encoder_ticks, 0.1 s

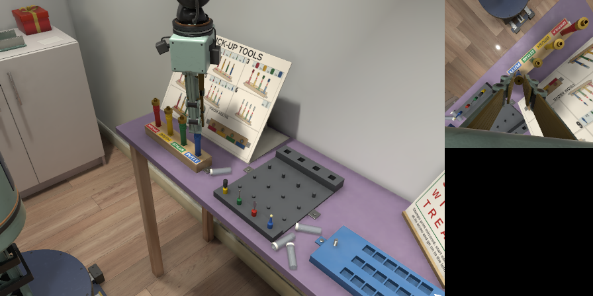R joints 32 33 123 0 23 -161, 559 -328 134, 0 0 -100, 77 63 0, 23. Torso joints 146. Camera 74 -961 637, 54 59 -59, 74 -67 1
2410,2428,3451,2048,2314,214,23,146

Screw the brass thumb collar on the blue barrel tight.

2410,2430,3451,2049,2312,452,0,146
